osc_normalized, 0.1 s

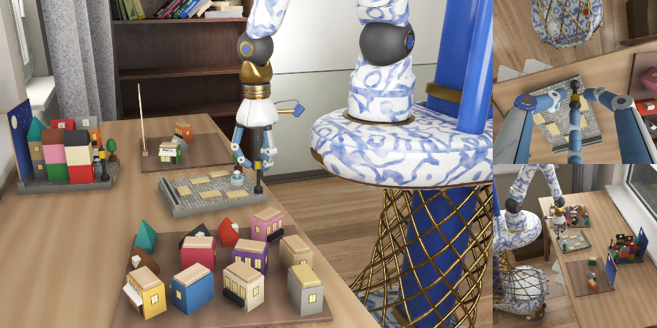R 342 -19 95, -3 1 -100, 70 71 -1, 30, tips 0 -23 147, 20 12 146, -20 12 146. Base. Camera 617 835 447, -26 -89 -37, -96 28 -1

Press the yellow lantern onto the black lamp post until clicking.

[0.000, 0.000, 0.031, 0.000, 0.000, 0.000, 0.58, 0.000, 0.000, 0.000, 0.000, 0.000, 0.000, 0.000, 0.000, 0.000, 0.000, 0.000, 0.000]
